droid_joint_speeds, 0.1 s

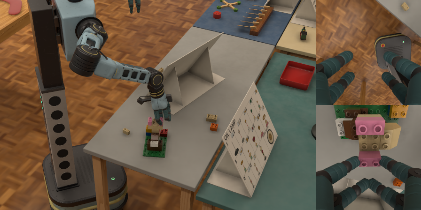R joints 56 119 -84 130 -103 50 132, 300 -479 151, 23 -8 -97, 41 91 2, 25, tips 19 -18 131, 19 23 131, -19 5 126, -19 -5 126. L joints 116 67 -102 122 -76 95 -46, 392 250 311, 0 1 -100, -18 -98 -1, 44, tips 18 30 131, 19 -30 131, -19 -30 131, -19 30 131. Torso joints 721. Base. Camera -258 -1931 1429, 27 74 -61, 94 -33 1

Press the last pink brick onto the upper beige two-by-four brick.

[-0.02, -0.03, -0.03, -0.02, -0.04, -0.04, 0.03, 0.91, 0.000, 0.000, 0.000, 0.000, 0.000, 0.000, 0.000, 0.000, 0.000, 0.000, 0.000, 0.000, 0.00, 0.00, 0.00, 0.00, 0.00, 0.00, 0.00, 0.61, 0.000, 0.000, 0.000, 0.000, 0.000, 0.000, 0.000, 0.000, 0.000, 0.000, 0.000, 0.000, 0.000, 0.000, 0.000, 0.00]
